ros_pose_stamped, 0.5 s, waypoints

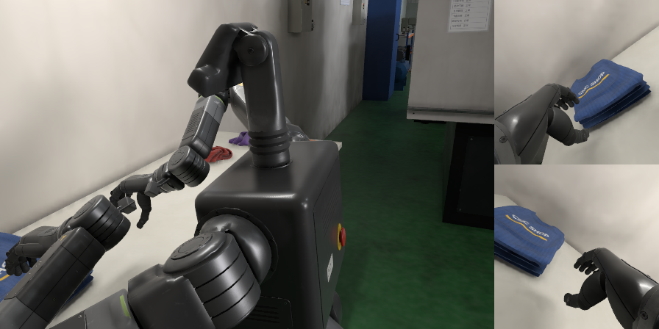R 431 -127 968, 38 -1 -92, 92 -3 38, 56, tips 15 11 124, 21 83 126, 4 83 125, -12 83 122, -28 84 109. L 440 122 968, 38 -2 -93, -92 3 -38, 56, tips 15 -11 124, 21 -82 125, 4 -83 125, -12 -83 122, -27 -85 109. Base. Camera -155 608 1405, 33 -88 -33, -94 -34 -3
right_pose: {position: {x: 0.4310, y: -0.1270, z: 0.9682}, orientation: {x: 0.705, y: 0.682, z: 0.136, w: 0.140}}
right_gripper: {position: 0.0563}
right_thumb: {thumb_x: 0.0151, thumb_y: 0.0112, thumb_z: 0.1245}
right_index: {index_x: 0.0208, index_y: 0.0825, index_z: 0.1257}
right_middle: {middle_x: 0.0042, middle_y: 0.0825, middle_z: 0.1252}
right_ring: {ring_x: -0.0124, ring_y: 0.0826, ring_z: 0.1218}
right_little: {little_x: -0.0279, little_y: 0.0844, little_z: 0.1093}
left_pose: {position: {x: 0.4397, y: 0.1224, z: 0.9679}, orientation: {x: -0.682, y: 0.705, z: -0.140, w: 0.133}}
left_gripper: {position: 0.0560}
left_thumb: {thumb_x: 0.0152, thumb_y: -0.0114, thumb_z: 0.1243}
left_index: {index_x: 0.0210, index_y: -0.0822, index_z: 0.1253}
left_middle: {middle_x: 0.0042, middle_y: -0.0826, middle_z: 0.1252}
left_ring: {ring_x: -0.0124, ring_y: -0.0829, ring_z: 0.1215}
left_little: {little_x: -0.0274, little_y: -0.0845, little_z: 0.1092}
base: {forward: 0.0000, left: 0.0000, turn_left: 0.000}

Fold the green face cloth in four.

right_pose: {position: {x: 0.4312, y: -0.1269, z: 0.9681}, orientation: {x: 0.705, y: 0.682, z: 0.137, w: 0.139}}
right_gripper: {position: 0.0561}
right_thumb: {thumb_x: 0.0154, thumb_y: 0.0110, thumb_z: 0.1246}
right_index: {index_x: 0.0209, index_y: 0.0835, index_z: 0.1255}
right_middle: {middle_x: 0.0043, middle_y: 0.0835, middle_z: 0.1252}
right_ring: {ring_x: -0.0120, ring_y: 0.0823, ring_z: 0.1218}
right_little: {little_x: -0.0279, little_y: 0.0846, little_z: 0.1092}
left_pose: {position: {x: 0.4399, y: 0.1226, z: 0.9677}, orientation: {x: -0.682, y: 0.705, z: -0.140, w: 0.134}}
left_gripper: {position: 0.0555}
left_thumb: {thumb_x: 0.0152, thumb_y: -0.0119, thumb_z: 0.1245}
left_index: {index_x: 0.0208, index_y: -0.0817, index_z: 0.1253}
left_middle: {middle_x: 0.0042, middle_y: -0.0825, middle_z: 0.1252}
left_ring: {ring_x: -0.0125, ring_y: -0.0826, ring_z: 0.1213}
left_little: {little_x: -0.0279, little_y: -0.0843, little_z: 0.1087}
base: {forward: -0.0214, left: -0.0990, turn_left: -0.007}
